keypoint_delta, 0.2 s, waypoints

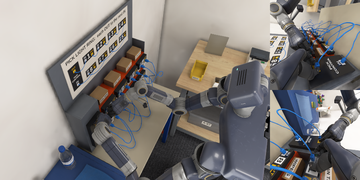R -132 1009 710, -65 70 29, -43 -3 -90, 22, tips 15 21 124, 15 73 126, 6 44 73, -10 40 66, -22 39 59. L -187 1002 610, -57 76 32, -52 -3 -86, 1, tips 18 -37 123, 16 -61 124, 7 -45 63, -10 -43 55, -22 -42 50. Base. Camera 1280, 1 76 65, 100 -1 0

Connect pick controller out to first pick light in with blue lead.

R497502500503499505500500497t500500500i500500500m500500501r500500500l500500500 L488501503500499503495499495t501472486i505530485m500501500r499500499l500500500 B500500500
